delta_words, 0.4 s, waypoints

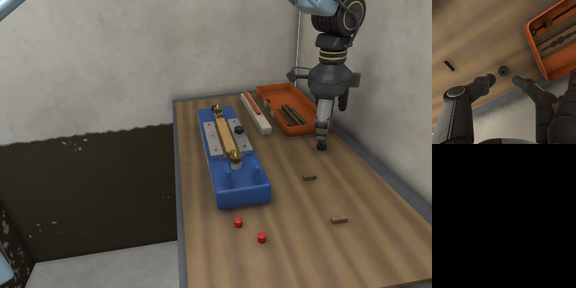R 254 380 694, 0 100 0, 43 0 90, 33, tips 0 -29 175, 30 124 157, 0 27 178, -30 125 157. Camera 455, -4 50 86, 100 7 0

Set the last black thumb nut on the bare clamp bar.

R left 1 down 41 near 1 tipaway 0 close 1t500500500i500500500m500500500r500500500
